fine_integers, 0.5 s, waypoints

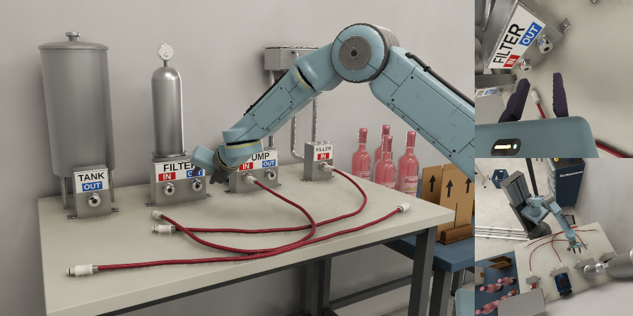R 762 -193 91, 65 -38 -65, -74 -50 -45, 40. Base. Camera 251 692 392, 43 -87 -23, -90 -44 0
76166,-19314,9103,-23494,15503,-12919,4011,0,0,0

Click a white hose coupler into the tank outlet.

81608,-10980,6950,-28296,7670,-13148,4011,19,3,4
